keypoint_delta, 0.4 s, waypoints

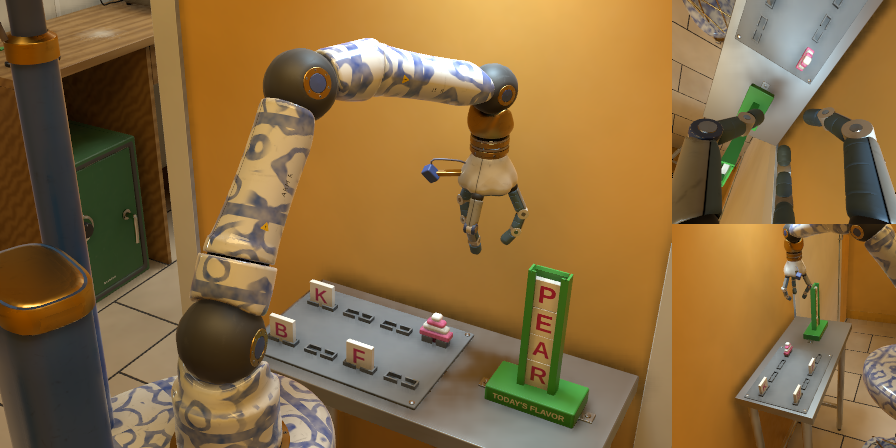R 235 690 1279, 2 100 2, 51 -3 86, 51, tips 0 -34 146, 29 17 146, -29 17 147. Camera 940, 0 46 89, 100 1 0

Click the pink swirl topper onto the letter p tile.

R441637566492499494497501502t500500500i500500500m500500500
